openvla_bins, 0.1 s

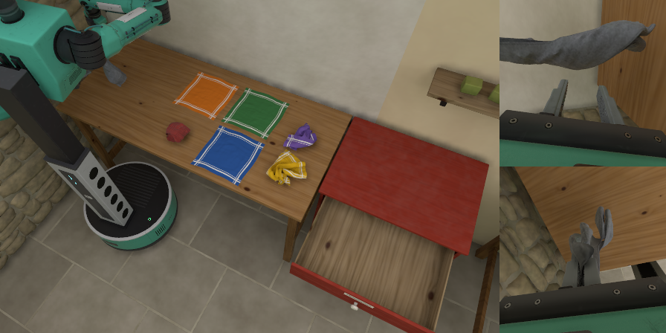R -761 -681 1864, -11 43 90, 77 61 -20, 5. L -868 -526 1952, 55 -57 60, -21 60 77, 44. Base. Camera 2385, -4 -52 -85

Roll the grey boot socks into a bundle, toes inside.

128 128 128 128 128 128 0 129 127 127 112 146 111 101 128 128 128
